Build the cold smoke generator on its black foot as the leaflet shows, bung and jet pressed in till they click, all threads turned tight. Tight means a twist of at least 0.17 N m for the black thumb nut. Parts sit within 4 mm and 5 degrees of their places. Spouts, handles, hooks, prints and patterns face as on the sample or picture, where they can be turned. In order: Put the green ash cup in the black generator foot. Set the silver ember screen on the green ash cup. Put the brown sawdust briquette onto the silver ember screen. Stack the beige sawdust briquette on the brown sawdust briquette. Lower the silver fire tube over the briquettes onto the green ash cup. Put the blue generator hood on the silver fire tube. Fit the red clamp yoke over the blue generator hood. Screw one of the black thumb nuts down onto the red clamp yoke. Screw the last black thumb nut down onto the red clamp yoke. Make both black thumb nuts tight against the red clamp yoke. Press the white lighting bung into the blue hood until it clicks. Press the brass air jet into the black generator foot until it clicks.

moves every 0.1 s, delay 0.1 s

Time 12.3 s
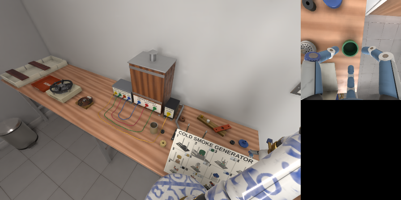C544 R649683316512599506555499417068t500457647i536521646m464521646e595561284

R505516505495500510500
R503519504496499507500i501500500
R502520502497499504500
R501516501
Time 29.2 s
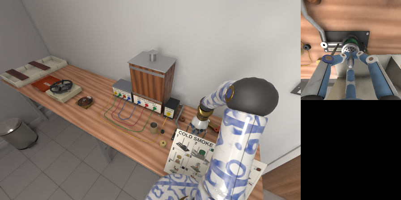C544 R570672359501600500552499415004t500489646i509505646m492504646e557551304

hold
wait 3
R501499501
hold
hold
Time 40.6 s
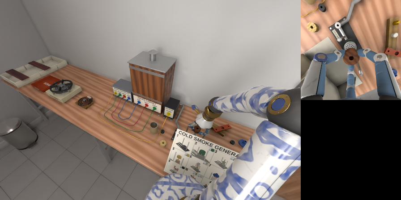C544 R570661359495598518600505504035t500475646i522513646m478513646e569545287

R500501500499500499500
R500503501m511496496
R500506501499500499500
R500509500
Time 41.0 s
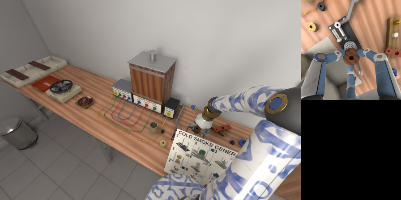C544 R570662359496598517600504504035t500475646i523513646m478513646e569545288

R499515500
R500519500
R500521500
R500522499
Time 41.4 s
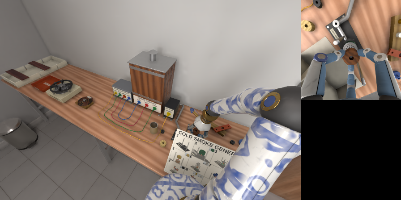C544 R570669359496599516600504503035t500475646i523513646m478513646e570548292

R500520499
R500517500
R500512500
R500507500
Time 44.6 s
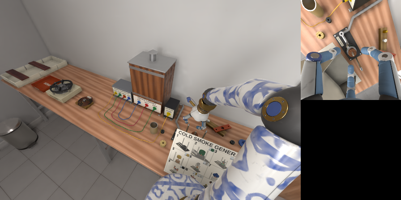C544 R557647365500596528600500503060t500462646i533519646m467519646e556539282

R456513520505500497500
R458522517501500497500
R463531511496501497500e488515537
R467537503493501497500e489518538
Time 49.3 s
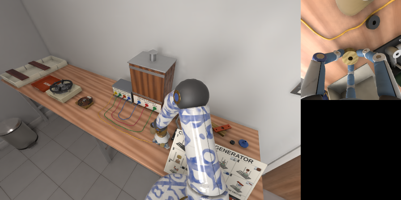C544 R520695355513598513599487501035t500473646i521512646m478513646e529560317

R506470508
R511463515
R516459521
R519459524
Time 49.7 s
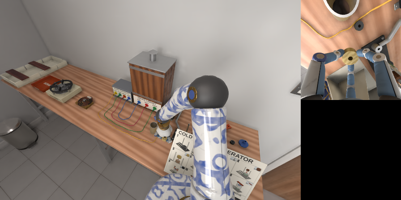C544 R524682360513598513599487501035t500473646i521512646m478513646e536554312

R522459524
R524458520e523490484
R526457514500499501500e520489481
R529458507e514487477
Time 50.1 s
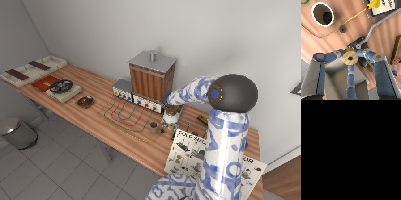C544 R534663369513598513599487501035t500473646i521512646m478513646e546549305

R532461501e511487475
R538468493
R543475487i491494496m508494497
R545486483
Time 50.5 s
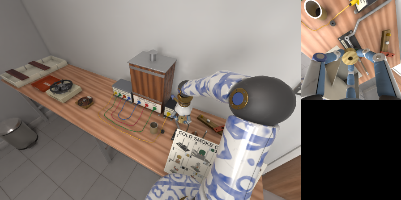C544 R549648368512598513599488502035t500473646i521512646m478513646e551543294

R545497482
R539510484
R530521486
R517528492
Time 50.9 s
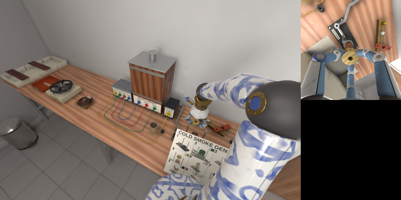C544 R567649361512598513599488502035t500473646i521512646m478512646e555540286

R506531497
R500525499
R499515500
R500507499
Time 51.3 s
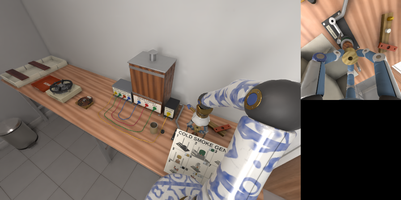C544 R570660359512598512599487502035t500473646i521512646m478512646e559543291

R499502500
hold
R500499500
hold
R501500500
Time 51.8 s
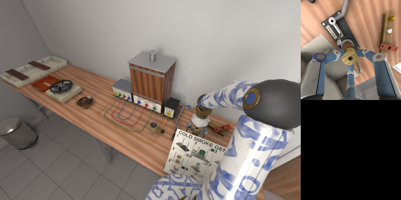C544 R569661359512598512599487502035t500473646i521512646m478512646e559544292

R502502500499500501500
R502505500499500502500
R501509500e509504504
R500514500
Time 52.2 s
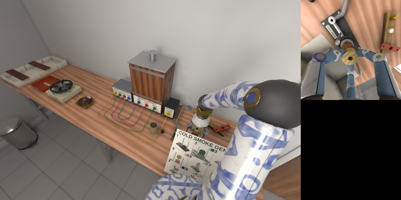C544 R570663360511599511599489502035t500473646i521512646m478512646e561545294

R501518500
R500518500
R500516499
R500512499t500508497i492493496
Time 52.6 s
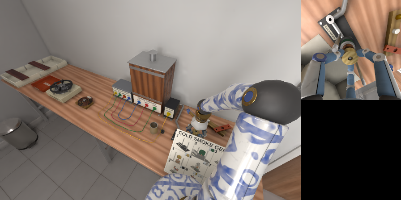C544 R570670359511599511599489502035t500473646i521512646m478512646e562548297

R500507500
R500503500
hold
R500500500
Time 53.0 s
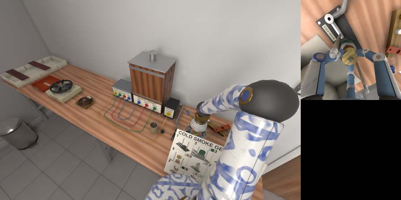C544 R570673359511599511599489502035t500473646i522512646m478513646e563549300

hold
Rt500507498i494495497m506496498
Rt500502499i498498499m502499499
Rt500499500i501500500m499500500
Rt500498500i501501500m499500500
Rt500498500i501501500m498501500
Rt500498500i502501500m498501500
Rt500495500i506503500m495503500
Rt500495500i507504500m495503500
Rm495503500
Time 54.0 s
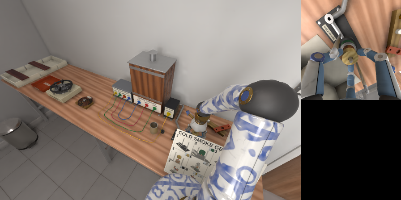C544 R570673359511599511599489502045t500468646i526514646m474515646e563549300

hold
hold
Ri500501500
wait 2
R500495500
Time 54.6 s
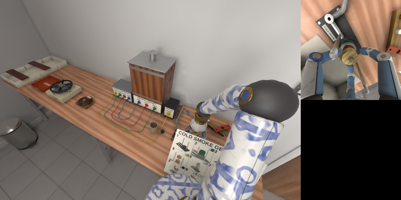C544 R570673359511599511599489502053t500466646i530517646m470517646e563549300

R500488500
R500478500
R500469501t500496500i503502500m497502500
R499462500t500491500i508505500m492505500
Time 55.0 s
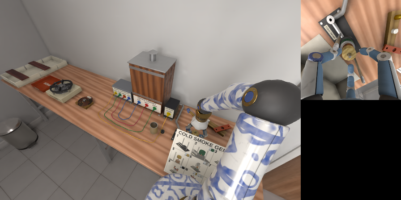C544 R570664360511599512599489502054t500465646i530517646m470517646e561546294

R496459501501499501500t500490500i509505500m492505500
R486464506505499501500
R476473510509499502500
R466484513511499503500
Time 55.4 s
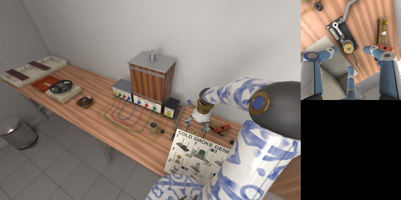C544 R564649362509598519599490502073t500455646i538522646m462522646e555540284

R461492516512498503500
R458499518512498504500
R457505518511498504500
R457512518509498504500e496505515
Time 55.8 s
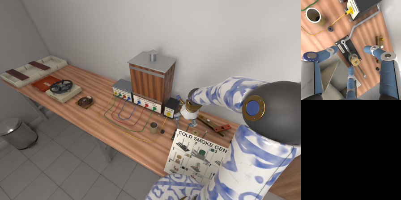C544 R549647369504594534600494504073t500455646i539522646m462522646e551539283

R457519517505497505500e497509523
R458524515502497505500e494512529
R458527511500497505500e490513531
R458528506499497504500e484513528
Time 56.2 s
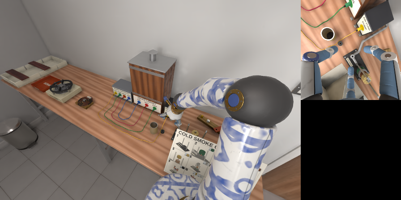C544 R527658376496592539600501508073t500455646i539522646m462522646e547543296

R459528502499498503500e479513524
R463524499500498503500
R469519498
R479512498
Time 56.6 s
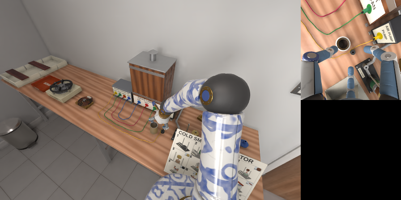C544 R513667376491592538599505510073t500455646i539522646m462522646e540547303

R487507499500500501500
R495503500
hold
hold
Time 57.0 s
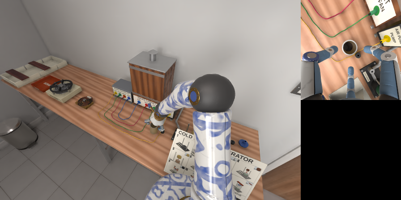C544 R508670376490592538599506511073t500455646i539522646m462522646e534549305

hold
R499500500499500500500
R499501502497500499500
R498503505494499498500
R497505507492499498500
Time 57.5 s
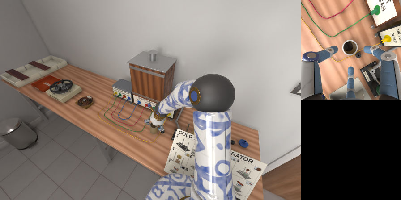C544 R507670376491593536599506510073t500455646i539522646m462522646e535550306

R496508509489500498500
R495512510487500497500
R495517509487499497500
R496520507490499498500
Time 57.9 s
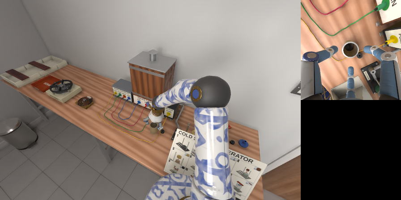C544 R506674380494598521599504510073t500455646i539522646m462522646e539557315

R498520504494500499500
R500519502498500499500
R500515500
R500511499
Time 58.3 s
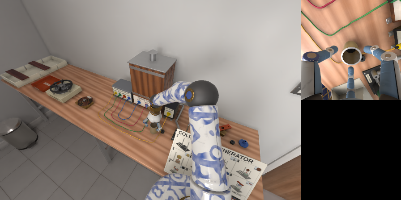C544 R505684381497599511599502510073t500455646i539522646m462522646e538567324

R500505500
hold
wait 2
Rt500505500i496498500m504498500
hold
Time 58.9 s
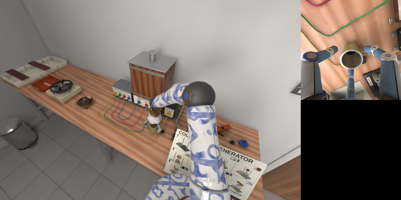C544 R505686381497599511599502511073t500455646i539522646m462522646e537567324

Ri496498500
Rt500505500i496498500m504498500
Ri496498500m504498500
Rt500504500i496497500
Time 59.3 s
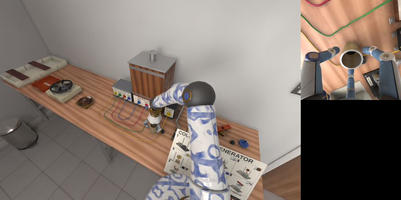C544 R505686381497599511599502510063t500461646i534520646m466520646e537567324

Rt500504500i496497500m503498500
Rt500504500i496497500m503498500
Rt500504500i496498500m503498500
Rt500504500i499500500m503498500
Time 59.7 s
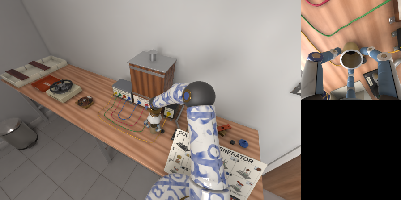C544 R505686381497599511599502510054t500466646i530517647m469518646e537567324

Rt500502500i497499500
Rt500506498i490495497m509495497
Rt500511496i484490494m515491495
Rt500513496i483490493m517490494
Rt500512496
Ri484491494
hold
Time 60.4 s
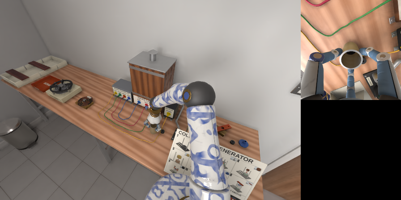C544 R505686381497599511599502510050t500468646i528516646m471517646e537567324

hold
R500495500
R501488499e506494495
R504477498502500500500
R509467497504501501500
R517461494507501501500
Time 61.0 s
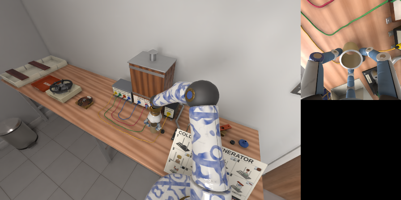C544 R506681381497599512599502510050t500468646i528516646m471517646e539564321

R525459492509501501500
R530459491510501501500
R532459491509501501500
R532459492506502500500
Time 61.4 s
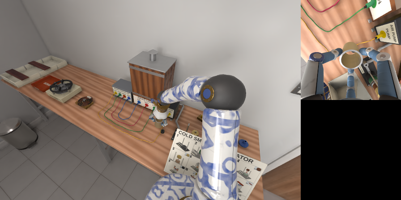C544 R517661378495596527600503509050t500468646i528516646m471517646e546547302

R533460493503502500500
R536462492500501500500e514486469
R539465490498501499500e512489472
R541470488496502499500
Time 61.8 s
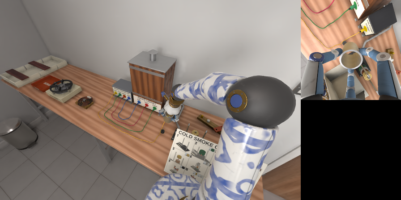C544 R532644374496595531600502507050t500468646i528516646m471517646e551540287

R543476486494502500500
R546482484493501500500
R548489481492500500500
R547498480491501500500
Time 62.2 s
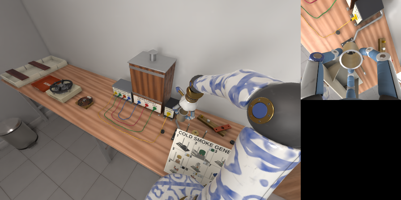C544 R549636369497597524600502505050t500468646i528516646m471517646e552538281

R544506481492501500500
R533516485494500500500
R521524490496500499500
R510531495497501499500
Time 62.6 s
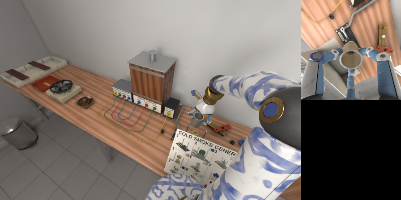C544 R567638360497599514600503504050t500468646i528516646m471517646e557539280

R503533498
R500525500e511507511
R499515500
R500506499
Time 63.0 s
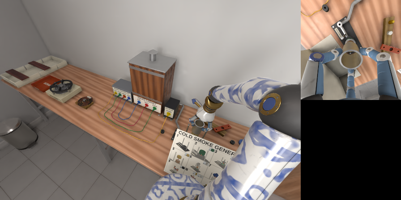C544 R569651359497599511600502503050t500468646i528516646m471517646e563542286

hold
hold
R500499500
hold
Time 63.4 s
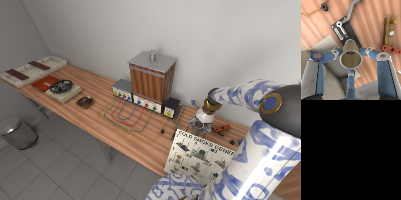C544 R569653359498599511600502503050t500468646i528516646m471517646e563543287

R500501500
R501503500499500500500
R501506500
R500509500
R499513500
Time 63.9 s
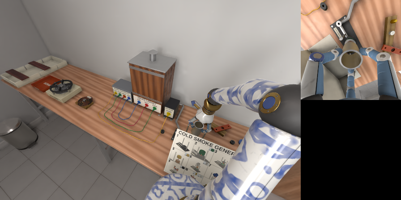C544 R570655359498599510600502503050t500468646i528516646m471517646e564544288

R499516500
R500519499
R500519499
R500517500
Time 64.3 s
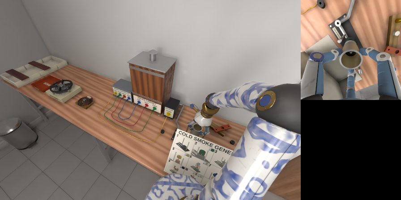C544 R570662359498599510600502503050t500468646i528516646m471517646e566546291

R500514500
R500510500
R500506500
hold
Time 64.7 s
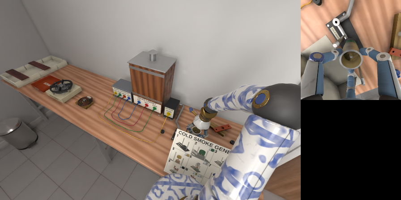C544 R569669359497599510600502503050t500468646i528516646m471517646e568549296

hold
R500501499t500509497i489493496m512493496
Rt500503499i496498499m504498499
Rt500499500i501500500m499500500
Rt500499500i501501500m499501500
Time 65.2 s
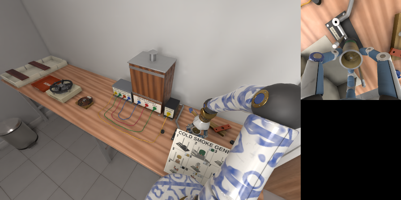C544 R570669359498599511600502503053t500466646i530517646m469518646e568549296

Rt500498500i501501500m498501500
R500500500t500498500i502501500m498501500
Rt500494500i505503500m495503500
Rt500494500i505503500
Ri504503500
Rt500497500
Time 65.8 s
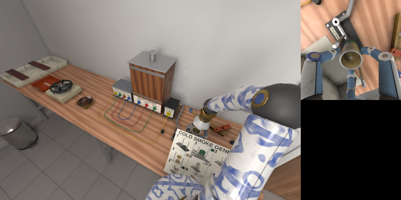C544 R570669359498599511600502503062t500461646i534519646m466520646e568549296

hold
hold
hold
R500494500
R500487500
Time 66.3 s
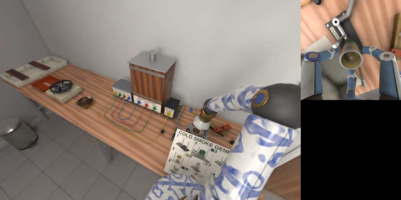C544 R569668359498599510600502503067t500458646i536521646m464521646e567548295

R500476500
R501467500t500502500i498499500m502499500
R507463500502500498500t500508500i493496500m507496500
R514466500505500496500t500511500i490494500m510494500e490487477
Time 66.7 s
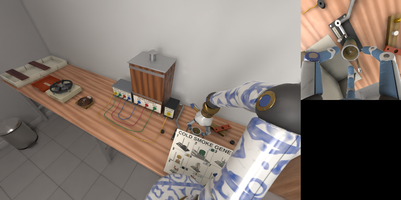C544 R570657359498599511600502503066t500459646i535520646m465520646e565545290

R526474499508500493500t500511500i490494500m510494500e492489477
R537484498510501490500t500502500i499500500m501500500
R543492498511501489500t500504499i495497499m505497499
R545499497511501490500t500501500i499499500m501499500
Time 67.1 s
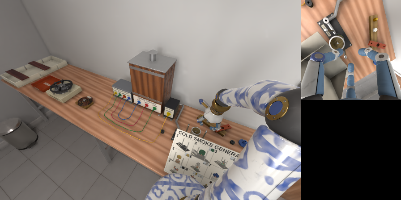C544 R586647359512596526599488502047t500469646i527516646m473516646e560539280

R548505496510501490500t500504500i497498500m503498500
R550510495508501490500t500503501i497498501m503498501
R550516495506502492500t500501500i498499500m501499500
R550520495503502494500t500506498i491495497m508495497
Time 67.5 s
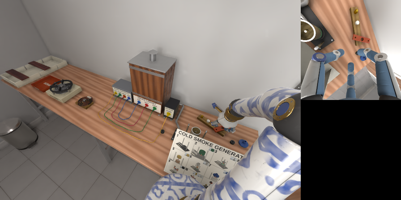C544 R607651357524590537597475498038t500473646i523513647m477513646e565541280

R549524494500501495500t500501500i498499500m502499500
R547528494498501496500t500506499i493496498m507496498
R546530494497502498500t500498502i503502502m497502502
R545531494496501498500t500499501i503502501
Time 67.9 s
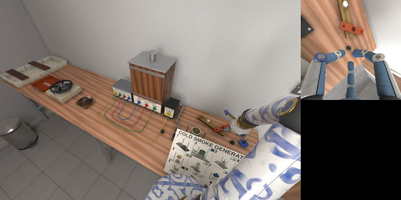C544 R628662355529589534595470497028t500477646i518510645m481511645e578549286

R545532493496501499500t500497501e534527511
R544531494496501499500e534529509
R541527494497502499500e529527506
R534522495498501499500e523524504
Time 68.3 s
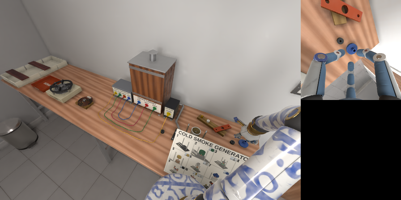C544 R645674352530591529595469497036t500474647i522513646m478513647e589558289

R524515497498501499500e516517503
R515509498
R506504499500500499500
hold
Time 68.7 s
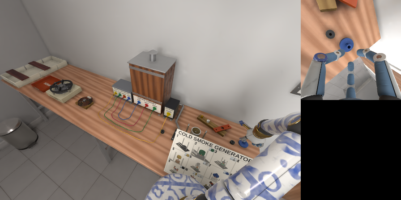C544 R654680351531591527595468497036t500474647i522513647m477513647e597566290

R500500500
hold
hold
R499500501499500501500
R500500501498500502500
